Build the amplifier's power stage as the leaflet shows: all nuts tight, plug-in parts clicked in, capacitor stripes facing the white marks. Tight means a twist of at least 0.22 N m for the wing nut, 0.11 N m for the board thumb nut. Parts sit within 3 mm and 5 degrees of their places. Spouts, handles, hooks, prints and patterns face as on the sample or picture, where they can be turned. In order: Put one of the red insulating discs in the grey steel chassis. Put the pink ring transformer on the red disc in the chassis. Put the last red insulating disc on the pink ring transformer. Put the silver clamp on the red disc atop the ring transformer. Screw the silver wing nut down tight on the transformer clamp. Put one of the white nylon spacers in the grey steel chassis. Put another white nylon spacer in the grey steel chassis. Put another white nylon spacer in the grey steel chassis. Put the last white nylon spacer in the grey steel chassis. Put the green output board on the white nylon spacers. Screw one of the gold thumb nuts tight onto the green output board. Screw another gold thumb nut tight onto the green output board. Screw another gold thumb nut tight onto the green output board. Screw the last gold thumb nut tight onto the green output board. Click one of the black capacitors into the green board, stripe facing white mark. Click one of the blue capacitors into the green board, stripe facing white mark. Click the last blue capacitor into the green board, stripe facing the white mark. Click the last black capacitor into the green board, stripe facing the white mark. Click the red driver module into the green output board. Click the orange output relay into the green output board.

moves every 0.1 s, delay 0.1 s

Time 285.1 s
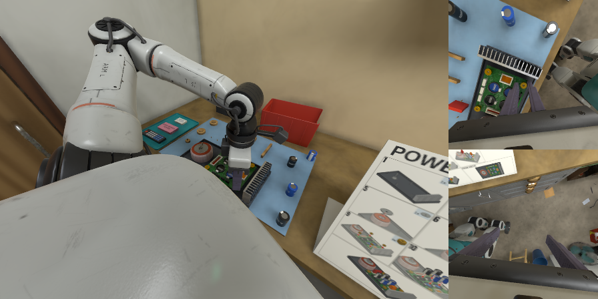C543 R598560166500600500553500415128e553508107 L510600317500600501497501400023e444515346 E558542

L500500500500445500500
L500500500500445500500e499499500
L500500500500445499500
L500500500500445499500
L501500500500445500500
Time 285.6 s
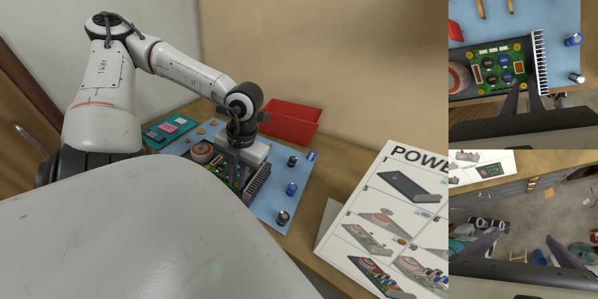C543 R598560166500600500553500415128e553508107 L510600316500600500585500447023e444513345 E558542

L500500500499445500500
L500500500500445500500
L500501500500445500500
L500501500500445500500
L500501500500445500500e499497499
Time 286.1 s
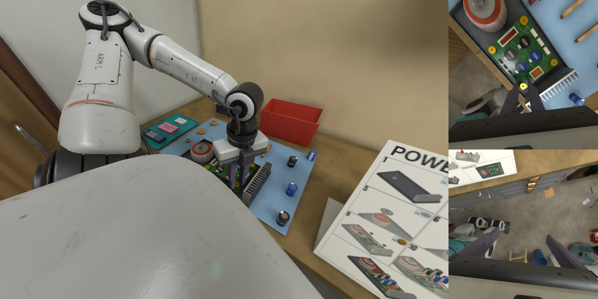C543 R598560166500600500553500415128e553508107 L510600317500600500588500547023e445509344 E558542

L500501500500445500500
L500500500500445500500
L500499500500445499500
L500499500500445500500
L500499500500446500500
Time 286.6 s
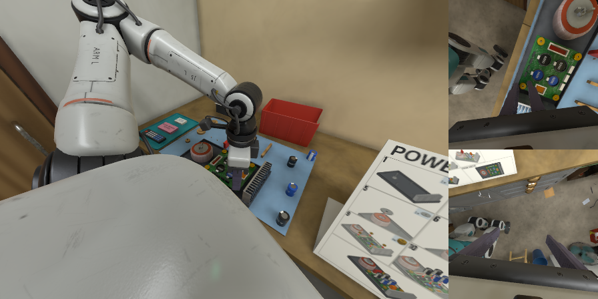C543 R598560166500600500553500415128e553507107 L510600317500600500503500600023e445505343 E558542

L500499500500446500500e503491495
L500499499500445500500
L500500500500445500500
L500500500500445500500
L500500500500445500500e505488493
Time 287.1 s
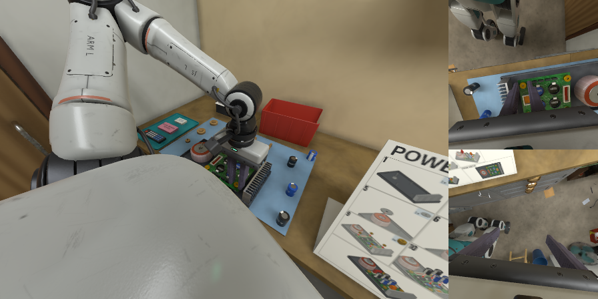C543 R598560166500600500553500415128e553507107 L510600317500600500415500553023e446499340 E558542

L500500500500445500500
L500500500500445500500
L500500500500445500500
L500501500500445500500
L500501500500449500500
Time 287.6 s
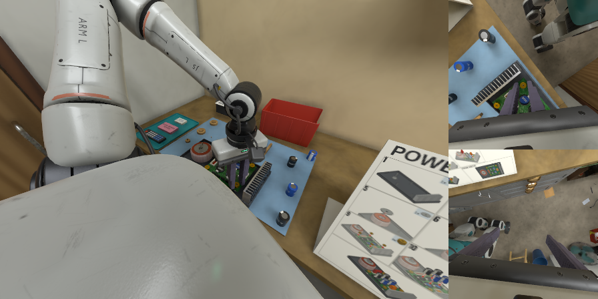C543 R598560166500600500553500415128e553508107 L510600316501600500407500462023e450491335 E558542

L500501500500468500500
L500501500
hold
L500501500
L500501500500500500477
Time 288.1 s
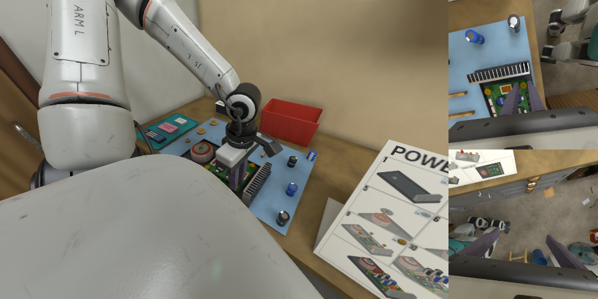C543 R598560166500600500553500415128e553507107 L510601317500600500436501423023e453486331 E558542

hold
hold
hold
L500500500500504500500
L500500500500522500500
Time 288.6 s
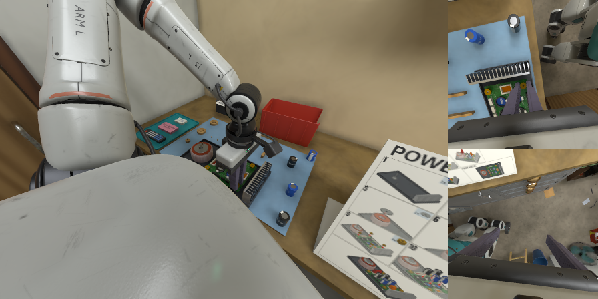C543 R598560166500600500553500415128e553508107 L510601317500600500436501423017e453487331 E558542

L500500500500542500500e491516512
L500500500500551500500
L500500500500552500500
L500500500500552500500
L500500500500553500500
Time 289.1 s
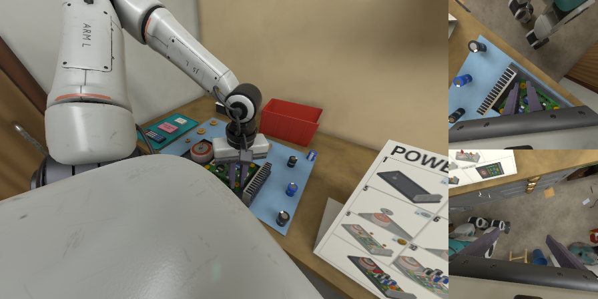C543 R598560166500600500553500415128e553508107 L510601317500600500400500495017e449494336 E558542

L500500500500553500500
L500500500500552500500
L499500500500552500500
L499500500500553500500
L499500500500553500500
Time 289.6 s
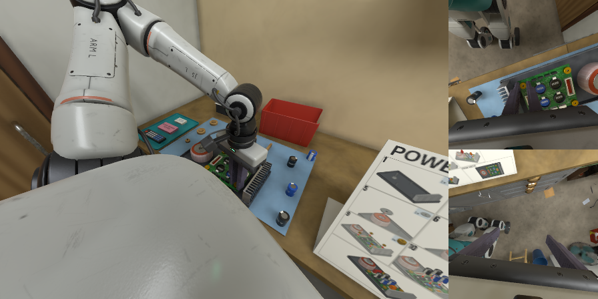C543 R598560166500600500553500415128e553508107 L510601316500600500442500581017e447501340 E558542

L499500500500552500500
L499500500500552500500e497512505
L499500501500553500500
L499500501500553500500
L499500501501552500500
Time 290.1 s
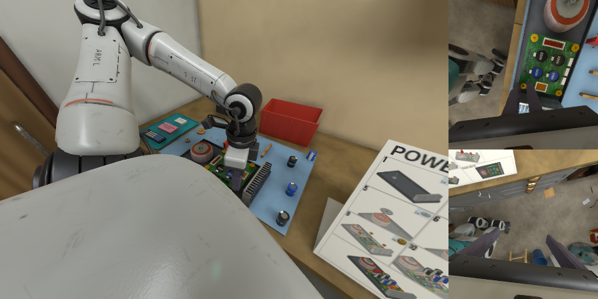C543 R598560166500600500553500415128e553508107 L510601316501600499537500593017e445507343 E558542

L499500501501552501500
L499500501501553501500
L499500501500553500500
L499500501500552500500e498509503
L500500501501552500500
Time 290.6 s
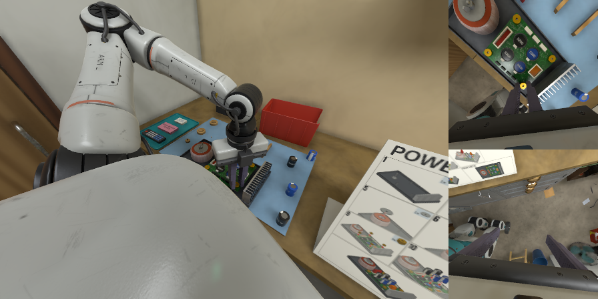C543 R598560166500600500553500415128e553508107 L510601316500600499596500528017e444510344 E558542

L500500502501553500500
L500500502500553500500
L500500502500552500500
L500500501501552500500
L500500501501553499500e499505501
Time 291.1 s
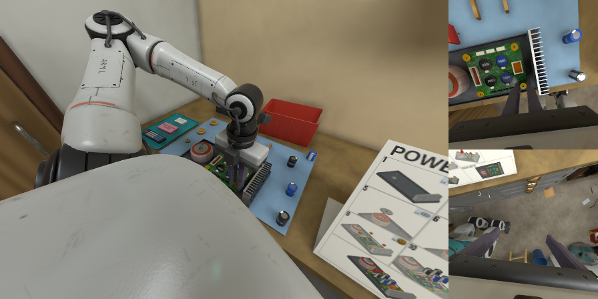C543 R598560166500600500553500415128e553508107 L510601316499600499569500428017e444513346 E558542

L500500501500553499500
L500500501500551500500
L501500501500541500500e500504502
L501500501500530500500
L501500501500519500500
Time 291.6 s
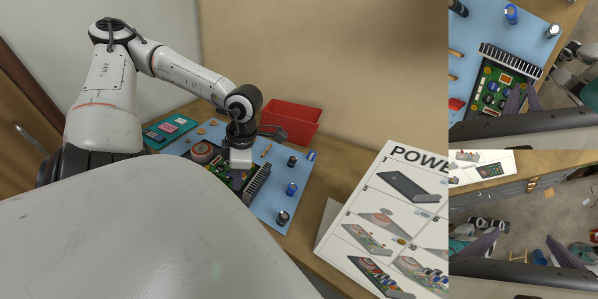C543 R598560166500600500553500415128e553508107 L510601316500600500488500401017e444515346 E558542

L501500501500511500500
hold
hold
L501500501500500500510
L501500501500500500506
hold
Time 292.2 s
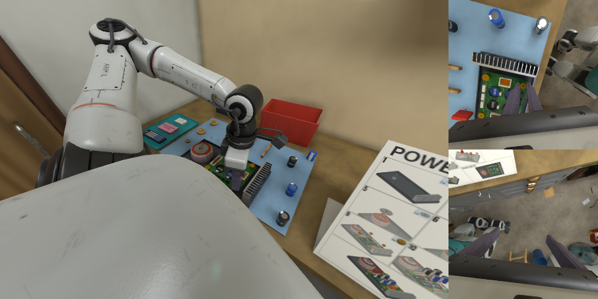C543 R598561166500600500553500415128e553508107 L510601316500600500473500404017e444515346 E558542

hold
L500500500
hold
hold
L500499499
L500498500500496500500
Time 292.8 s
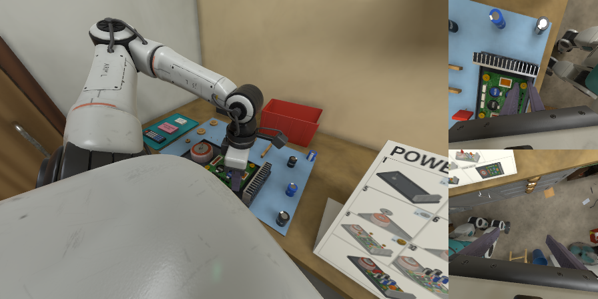C543 R598561166500600500553500415128e553508107 L510601317500600500473500404023e444515346 E558542

L500497500500477500500
L500498500500456500500
L500499500500447500500e500498499
L500500500500445500500
L500500500500445500500
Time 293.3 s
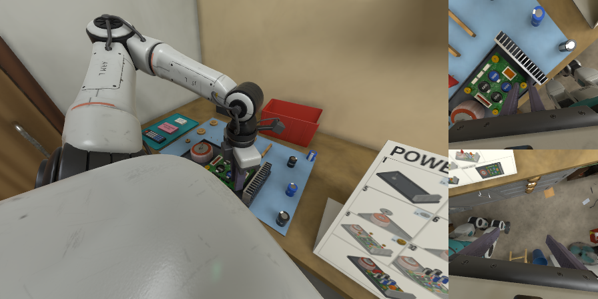C543 R598561166500600500553500415128e553508107 L510600317500600500528500404023e444514346 E558542

L500500500500445500500
L500500500500445500500e501497498
L500500500500445500500
L500500500500445500500
L500500500500445500500
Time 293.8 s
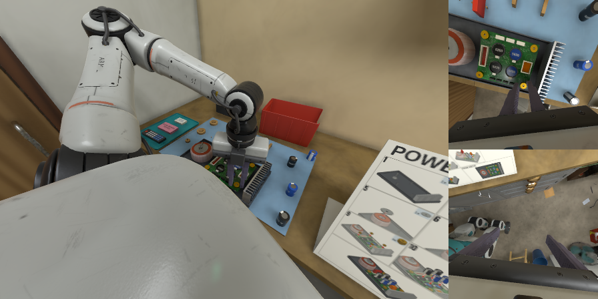C543 R598560166500600500553500415128e553508107 L510600317500600500599500487023e444511345 E558542

L500500500500445500500
L500501500500445500500e501496499
L500502500500446500500
L500502500500446500500
L500500500500445500500
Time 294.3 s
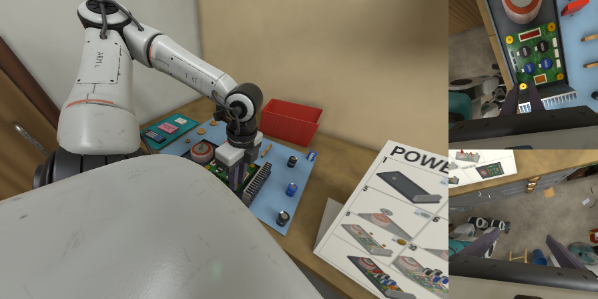C543 R598560166500600500553500415128e553508107 L510601317500600500562501579023e445508344 E558542

L500498500500445500500
L500498500500445500500
L501499500501445500500e502492496
L500500500501445500500
L500500499500445500500
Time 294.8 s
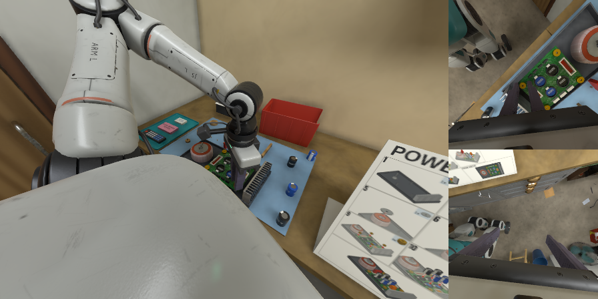C543 R598560166500600500553500415128e553507107 L510600317500600500463500593023e446503341 E558542

L500499500500445500500
L500500500500445500500
L500500500500446500500
L500500500500446500500
L500500500500445500500
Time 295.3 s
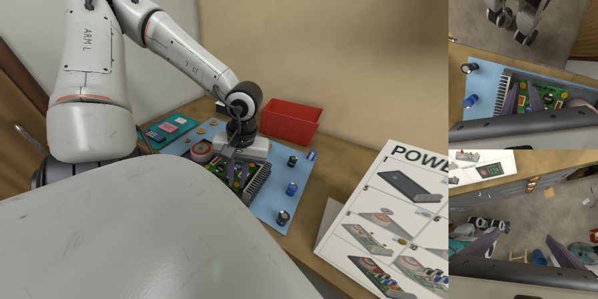C543 R598560166500600500553500415128e553507107 L510600316500600500403500525023e448496338 E558542

L500500500500445500500
L500501500500445500500e508485490
L500501500500449500500
L500502500500468500500
L500502500
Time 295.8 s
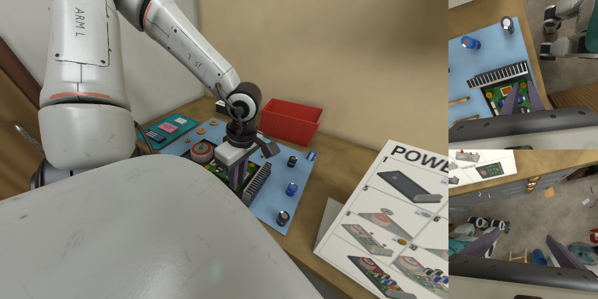C543 R598560166500600500553500415128e553507107 L510600317500600500433500426023e452487332 E558542

hold
hold
hold
L500500500500500500477
hold
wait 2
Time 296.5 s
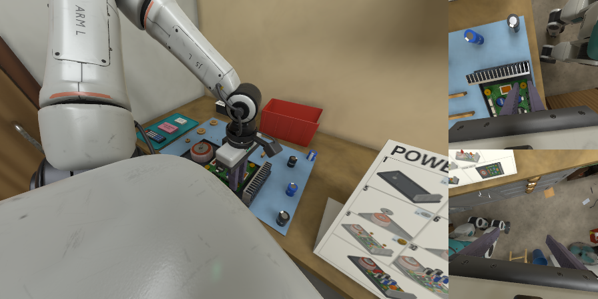C543 R598560166500600500553500415128e553508107 L510601317500600500436500423017e453487331 E558542

hold
hold
L501500500500504500500
L501500500500522500500
L501500500500541500500
L501500500500549500500
